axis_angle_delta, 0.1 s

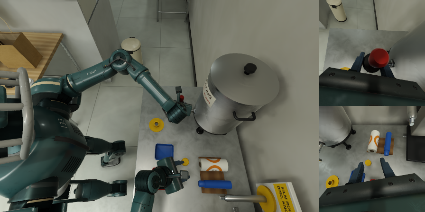R 533 -132 189, 67 12 -73, 18 -98 0, 48. L 587 182 178, 28 61 -74, 91 -41 1, 43. Base. Camera 421 -180 839, 8 48 -87, 99 -14 1

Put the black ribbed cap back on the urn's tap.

right position: 0.0 0.0 0.0
left position: 0.0 0.0 -0.6; gripper: 3.3
base: 0.0 0.0 0.0
